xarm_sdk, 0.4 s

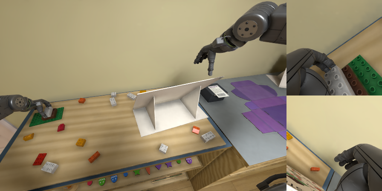R 503 -350 334, 0 0 -100, 100 0 0, 81, tips 13 -10 103, 18 89 104, 3 90 105, -11 90 102, -24 88 86. L 659 444 54, 1 -6 -100, -99 -13 0, 60, tips 12 -3 104, 20 -76 105, 5 -76 105, -8 -36 47, -18 -35 42. Base. Head -12 43. Camera 133 -18 568, 72 -15 -68, -20 -98 0
right.set_servo_cartesian([502.9, -350.2, 334.0, 179.8, 0.0, 90.0])
right.set_gripper_position(850)
right.move_thumb(12.5, -10.4, 103.3)
right.move_index(17.8, 89.0, 104.3)
right.move_middle(3.3, 89.6, 105.3)
right.move_ring(-10.6, 89.9, 102.2)
right.move_little(-23.7, 87.8, 85.8)
left.set_servo_cartesian([659.1, 443.7, 53.7, 179.8, -3.7, -82.7])
left.set_gripper_position(635)
left.move_thumb(12.0, -2.8, 104.4)
left.move_index(19.8, -75.7, 105.1)
left.move_middle(4.9, -75.6, 104.6)
left.move_ring(-8.4, -36.3, 47.1)
left.move_little(-18.3, -35.2, 42.4)
base.move(0.0, 0.0, 0.0)
head.move(-11.7, 42.6)

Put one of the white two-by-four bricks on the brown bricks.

right.set_servo_cartesian([503.1, -348.9, 334.7, 179.9, 0.0, 90.0])
left.set_servo_cartesian([658.9, 443.5, 59.6, 179.9, -3.7, -82.7])
left.set_gripper_position(729)
left.move_thumb(12.6, 3.2, 103.8)
left.move_index(19.9, -81.6, 105.2)
left.move_middle(4.9, -81.8, 104.6)
left.move_ring(-8.5, -35.4, 48.1)
left.move_little(-18.2, -34.8, 43.8)
